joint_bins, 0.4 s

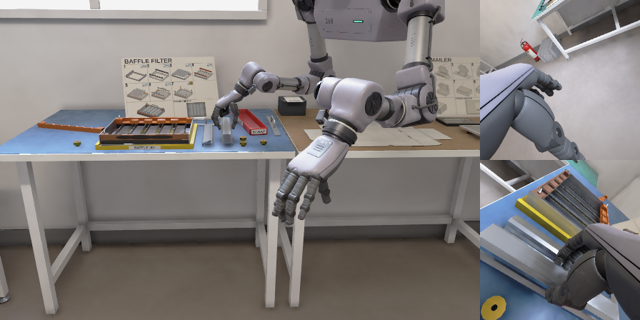R joints -28 6 126 -16 -67 37, 315 -341 827, 0 0 -100, 87 -50 0, 35, tips 15 21 125, 23 71 126, 5 71 125, -12 42 56, -28 40 51. L joints 22 22 84 23 -70 -2, 594 424 885, 0 0 -100, -100 0 0, 96, tips 15 12 123, 26 -105 124, 5 -106 125, -16 -106 122, -40 -102 103. Torso joints 480. Base. Camera 1065 931 1225, -51 -79 -34, -84 54 1

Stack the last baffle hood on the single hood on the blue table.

126 125 115 122 145 132 54 128 128 128 128 128 128 128 128 128 128 128 128 128 128 128 128 128 128 128 128 128 255 128 128 128 128 128 128 128 128 128 128 128 128 128 128 128 128 128 128 128
